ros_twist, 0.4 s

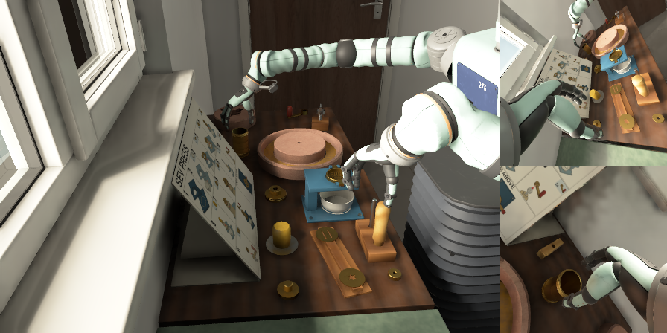R 699 -276 113, 0 0 -100, 97 26 0, 66, tips 13 0 105, 18 79 106, 4 78 106. L 466 332 251, 0 0 -100, -58 81 0, 58, tips 13 -4 105, 18 -74 106, 4 -75 105. Base. Camera 668 903 661, 0 -86 -52, -100 3 -5

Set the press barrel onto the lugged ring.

right_twist: {linear: {x: -0.001, y: 0.000, z: -0.076}, angular: {x: 0.00, y: 0.00, z: 0.00}}
right_gripper: {position: 0.067}
right_thumb: {thumb_x: 0.000, thumb_y: 0.000, thumb_z: 0.000}
right_index: {index_x: 0.000, index_y: 0.000, index_z: 0.000}
right_middle: {middle_x: 0.000, middle_y: 0.000, middle_z: 0.000}
left_twist: {linear: {x: 0.000, y: 0.000, z: 0.000}, angular: {x: 0.00, y: 0.00, z: 0.00}}
left_gripper: {position: 0.058}
left_thumb: {thumb_x: 0.000, thumb_y: 0.000, thumb_z: 0.000}
left_index: {index_x: 0.000, index_y: 0.000, index_z: 0.000}
left_middle: {middle_x: 0.000, middle_y: 0.000, middle_z: 0.000}
cmd_vel: {linear: {x: 0.000, y: 0.000}, angular: {z: 0.000}}
